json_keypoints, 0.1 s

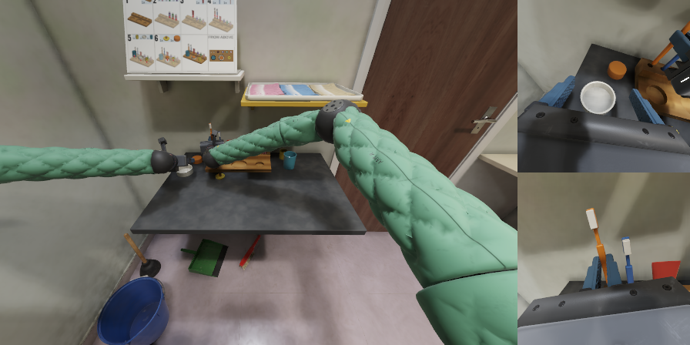R 1000 250 136, 97 24 0, 24 -97 0, 11. L 864 377 82, 86 8 -50, 9 -100 0, 99. Base. Head 0 34. Camera 152 6 515, 82 0 -57, 0 -100 0
{"right": {"points": [883.7, 221.6, 136.1, 996.6, 265.1, 136.1, 1004.0, 234.9, 136.0]}, "left": {"points": [760.1, 368.3, 142.0, 868.9, 318.0, 81.9, 858.6, 436.7, 82.2]}, "base": [0.0, 0.0, 0.000], "head": [0.000, 0.602]}

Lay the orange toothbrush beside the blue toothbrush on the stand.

{"right": {"points": [886.4, 222.3, 134.5, 1000.6, 260.6, 134.5, 1005.3, 241.1, 134.4]}, "left": {"points": [760.2, 368.2, 141.9, 868.9, 317.9, 81.9, 858.7, 436.6, 82.2]}}
